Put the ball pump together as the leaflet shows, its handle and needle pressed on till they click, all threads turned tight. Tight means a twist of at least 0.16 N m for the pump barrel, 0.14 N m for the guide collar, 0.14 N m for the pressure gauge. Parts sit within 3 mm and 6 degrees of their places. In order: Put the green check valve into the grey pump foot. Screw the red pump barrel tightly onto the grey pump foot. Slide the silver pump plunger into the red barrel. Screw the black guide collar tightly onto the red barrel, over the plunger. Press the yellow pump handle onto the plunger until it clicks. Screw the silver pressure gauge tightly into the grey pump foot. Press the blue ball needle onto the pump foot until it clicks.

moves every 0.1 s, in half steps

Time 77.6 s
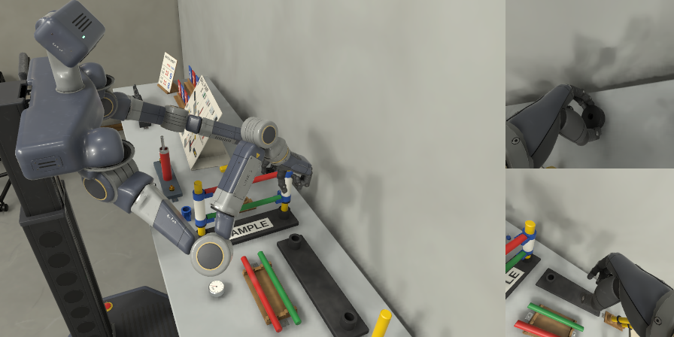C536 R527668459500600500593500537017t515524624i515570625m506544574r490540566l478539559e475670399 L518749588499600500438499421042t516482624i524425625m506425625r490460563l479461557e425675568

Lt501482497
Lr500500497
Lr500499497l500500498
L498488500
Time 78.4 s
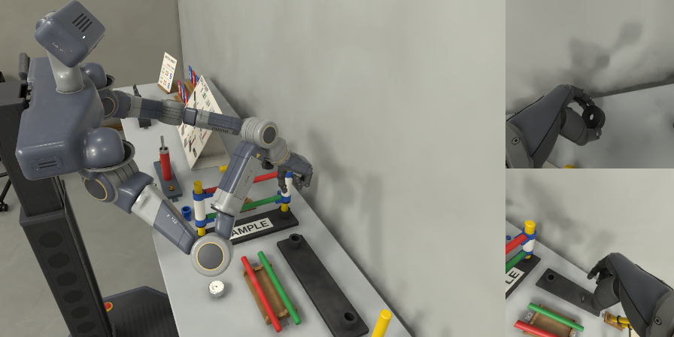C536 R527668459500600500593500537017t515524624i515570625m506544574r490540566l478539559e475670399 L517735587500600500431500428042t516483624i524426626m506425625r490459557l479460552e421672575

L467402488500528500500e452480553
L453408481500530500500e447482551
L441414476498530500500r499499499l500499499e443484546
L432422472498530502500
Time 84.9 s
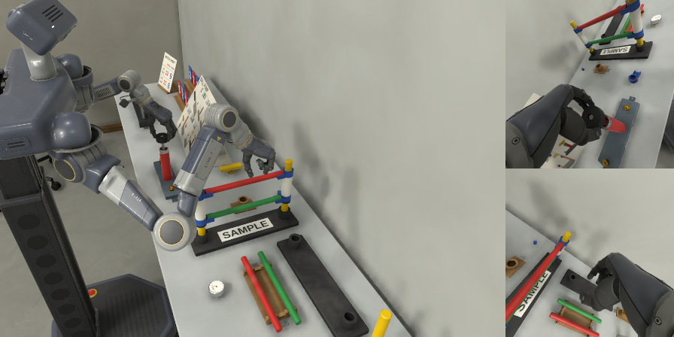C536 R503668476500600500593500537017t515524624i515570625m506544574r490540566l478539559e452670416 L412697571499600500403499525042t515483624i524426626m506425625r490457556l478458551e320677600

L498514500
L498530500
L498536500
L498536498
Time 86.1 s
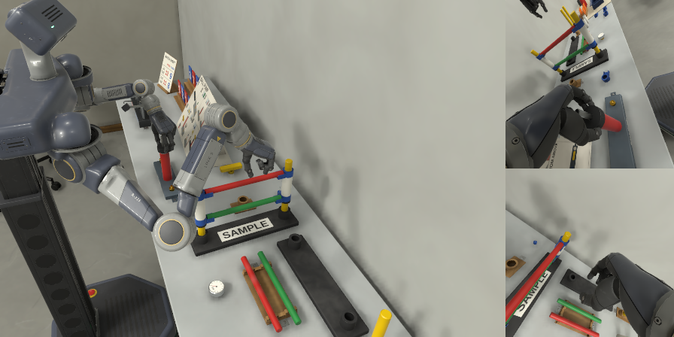C536 R503668476500600500593500537017t515524624i515570625m506544574r490540566l478539559e452670416 L411709570499600500437499577042t516483624i523426625m506426625r490457556l478458551e322676602

L498500500498566500500t500495500i500502500m500502500
L500498498502524502500t499500500i500499500m500499500
L504500492510504505500t499502500i500498500m500498500
L513504487516502507500t499502500i500497500m500496500
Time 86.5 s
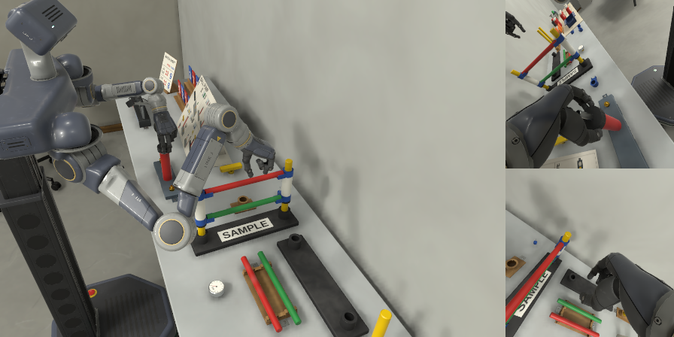C536 R503668476500600500593500537017t515524624i515570625m506544574r490540566l478539559e452670416 L412709570497600505453495588048t516487625i524424626m506424625r490457556l478458551e330673607

L525506484519500509500t499503500i500496500m500495500
L533506480519500509500t499501500i500495500m500495500r500502504l500502504
L533504478512500507500t498497500i500496500r500501503l500501503
L528500474t499492500r500502506l501502506
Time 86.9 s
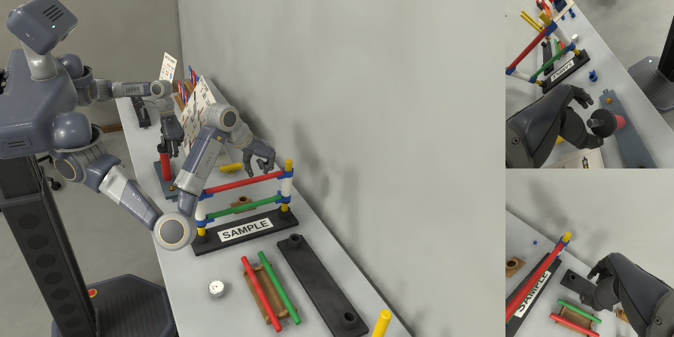C536 R503668476500600500593501537017t515524624i515570625m506544574r490540566l478539559e452670416 L419710568491598516454482587064t512497624i524419626m506419625r490458559l478459554e343669612

L516498465t501489500r500500504l501500503
L504498460t505488500r500500504l500500503e526498502
L491498459t509488500r500500502l500500502
L478498463t512491501r500500502
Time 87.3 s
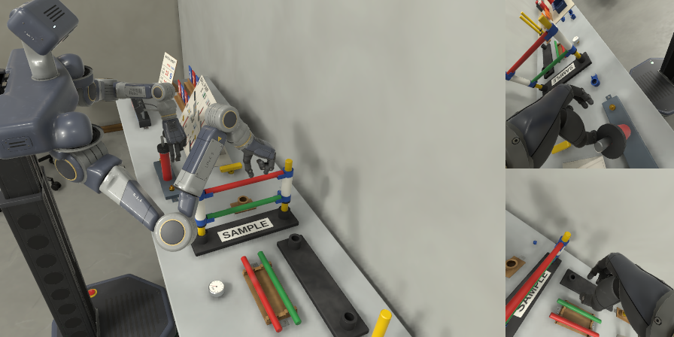C536 R504668476500600500593500537017t515524624i515570625m506544574r490540566l478539559e452670416 L421710560491598516454482587049t507483623i524418626m506419625r490459564l478460558e349668613

L468500474t513497501r500500502
L463500488t512503501l501500501
L462500504t508507501r500501501
L465502516t504510501r500501501
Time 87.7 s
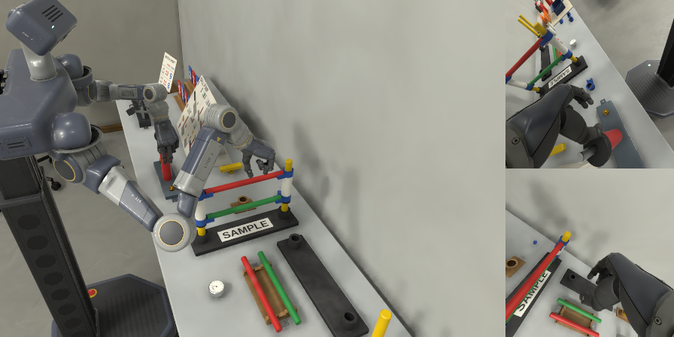C536 R503668475500600500593500537017t515524624i515570625m506544574r490540566l478539559e452670416 L413710558491598516454482587045t522479624i524418626m506419625r490459566l479460559e344670612

L472502524t500512501l500501501
L482502531t497512501
L496500536t494511501
L508500537t492508500
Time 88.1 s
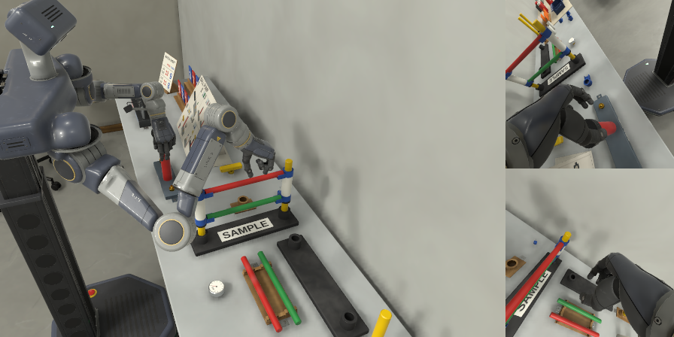C536 R503668476500600500593500537017t515524624i515570625m506544574r490540566l478539559e452670416 L410710563491598515454482587056t525490625i524418626m506419625r490460566l478461560e337670611

L520500529t490504500
L529498520t489500499
L534498506t490496499e535490510
L533498492t493493499
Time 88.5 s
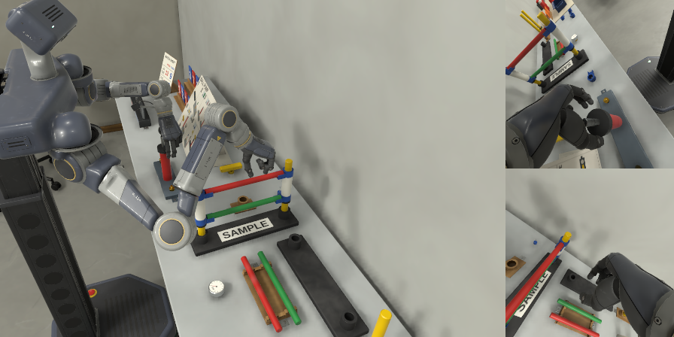C536 R503668476500600500593500537017t515524624i515570625m506544574r490540566l478539559e452670416 L416711568491598515454482587065t514498624i524418626m506419625r490460566l478461560e341668612

L527498480t496491500
L520498469t500490500
L508498462t504490501
L495498460t507490501
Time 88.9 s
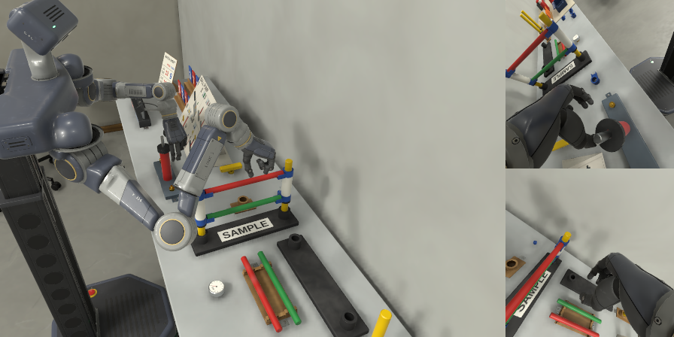C536 R503668476500600500593500537017t515524624i515570625m506544574r490540566l478539559e452670416 L421711564491598516454482587058t505492623i524418626m506419625r490460566l478461560e348668613

L480498465t511492501
L470498472t512496501
L463500486t513501501
L460502500t511506501
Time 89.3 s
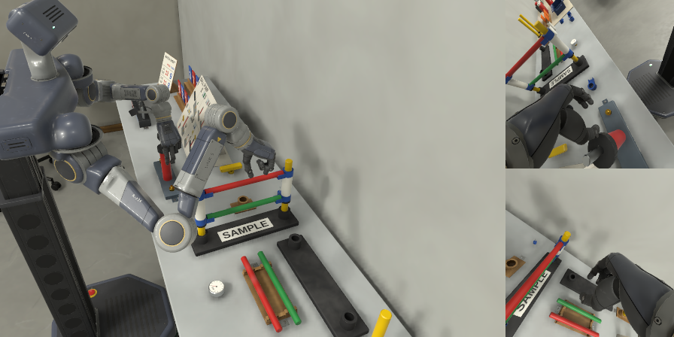C536 R503668475500600500593500537017t515524624i515570625m506544574r490540566l478539559e452670416 L417710557491598516454482587044t514478623i524418626m506419625r490460566l478461560e347670612

L463502516t507510501
L470502526t503512501e458494497
L482502533t498513501
L494500536t495511501
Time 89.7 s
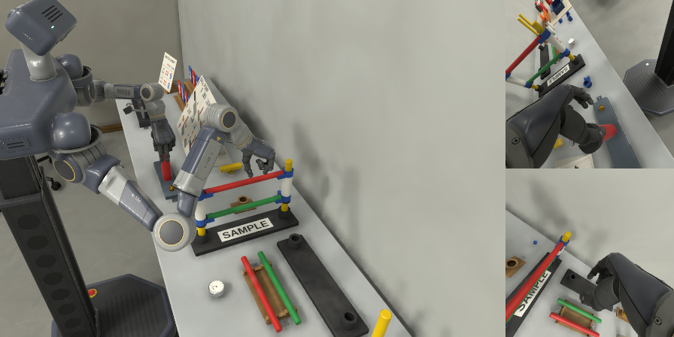C536 R503668476500600500593500537017t515524624i515570625m506544574r490540566l478539559e452670416 L410711562491598515454482587054t524488625i524418626m506419625r490460566l478461560e338669611

L508500535t493509500
L520500531t491505500
L529498520t490500500
L532498508t490496500
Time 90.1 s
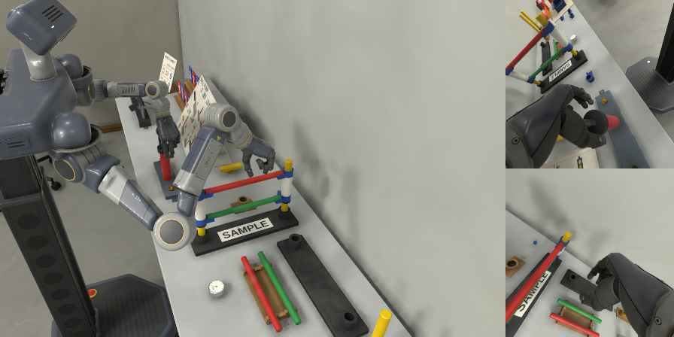C536 R503668476500600500593500537017t515524624i515570625m506544574r490540566l478539559e452670416 L415711568491598515453482587065t517499624i524418626m506419625r490460566l478461560e339668612

L533498492t492493500
L529498480t495490500
L520498471t500489500
L510498465t504489500
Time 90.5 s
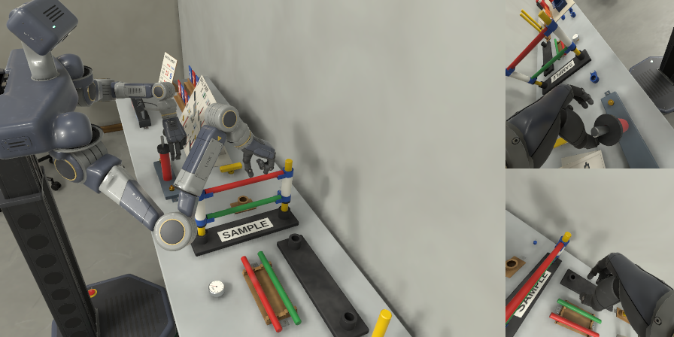C536 R503668476500600500593500537017t515524624i515570625m506544574r490540566l478539559e452670416 L421711565491598516454482587060t506494623i524418626m506419625r490460566l478461560e346669613

L496498462t507489500
L484498463t510491500e506498500
L483498477t512495501
Lt512501501
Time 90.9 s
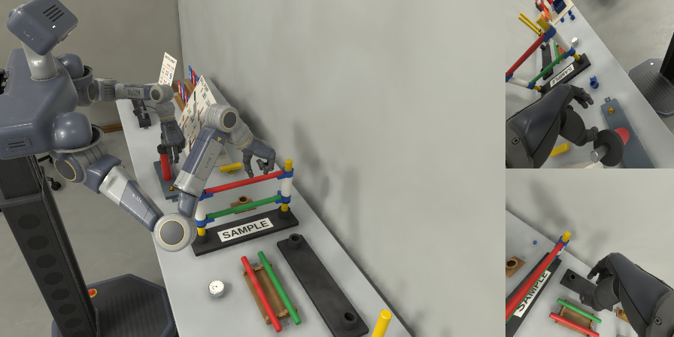C536 R503668475500600500593500537017t515524624i515570625m506544574r490540566l478539559e452670416 L420711559491598516454482587046t512479623i524418626m506419625r490460566l478461560e349668613

Lt510505501
Lt507508501
Lt505510501
Lt503512501
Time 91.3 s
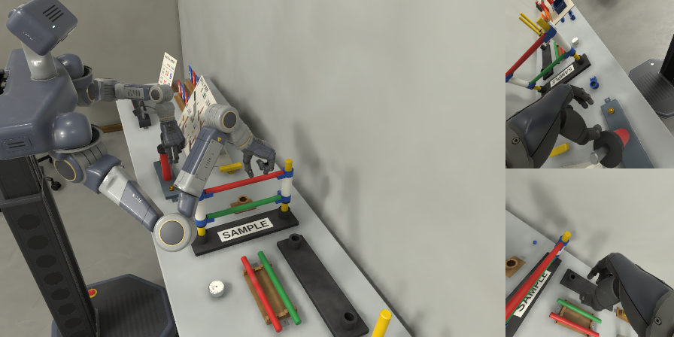C536 R503668476500600500593500537017t515524624i515570625m506544574r490540566l478539559e452670416 L420711558491598515454482587046t518479624i524418626m506419625r490460566l478461560e349668613

L496502500t502514501
L505502490t502515501
L507500482t501515500
L485498477t500512500
